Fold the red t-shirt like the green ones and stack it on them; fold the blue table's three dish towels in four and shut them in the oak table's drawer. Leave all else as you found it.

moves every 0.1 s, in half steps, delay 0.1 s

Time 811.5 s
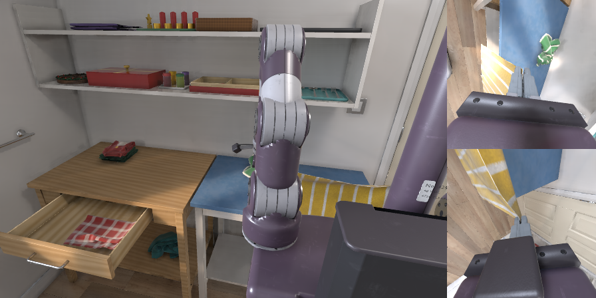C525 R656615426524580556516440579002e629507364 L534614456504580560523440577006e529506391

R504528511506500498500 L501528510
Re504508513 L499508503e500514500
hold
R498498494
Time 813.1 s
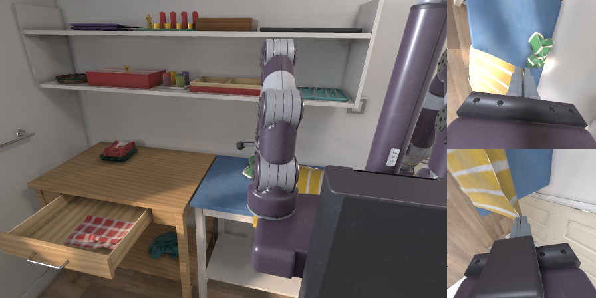C525 R662622457525577558514437577002e638512398 L539622486504577563522437575006e535512424

hold
R499496492502500499500
hold
hold
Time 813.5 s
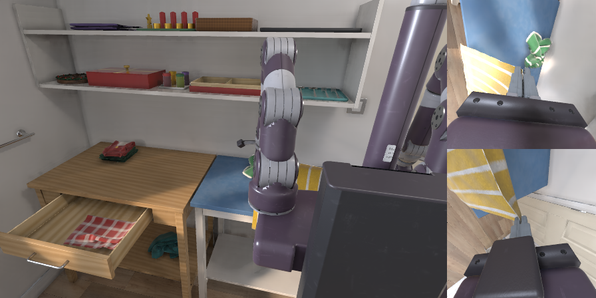C525 R663621458525577559514437576002e639512401 L540621487504577564522437574006e536512427

hold
hold
hold
hold
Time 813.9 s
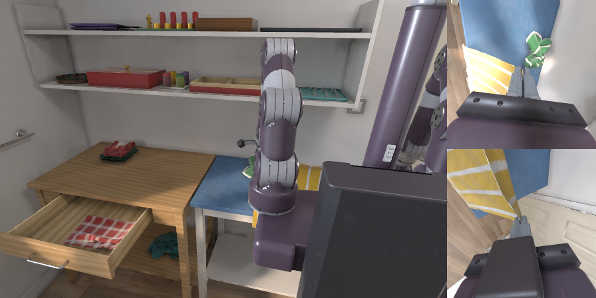C525 R663622459525577559514437576002e639512401 L540621488504577564522437575006e536512427

hold
hold
hold
hold
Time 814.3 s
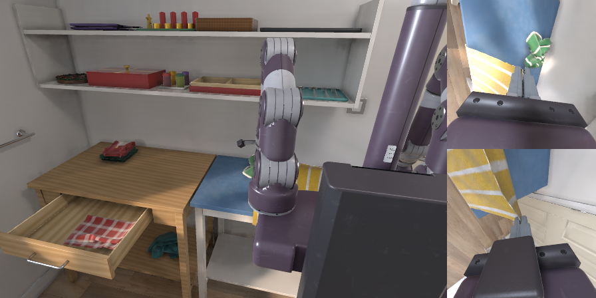C525 R663621459525577559514437576002e639512401 L540621488504577564522437574006e536512427

R499498498 L499498498
hold
hold
hold
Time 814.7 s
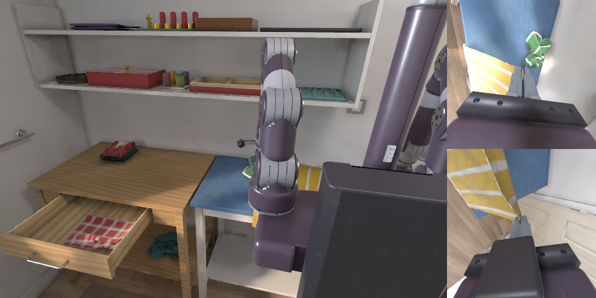C525 R663621459525577559514437576002e639512401 L540621488504577564522437574006e536512427

R503516510 L503516510
R507534521 L507536523499500498500
R509540529498500501500 L509544529497500499500
R510540531 L509542529
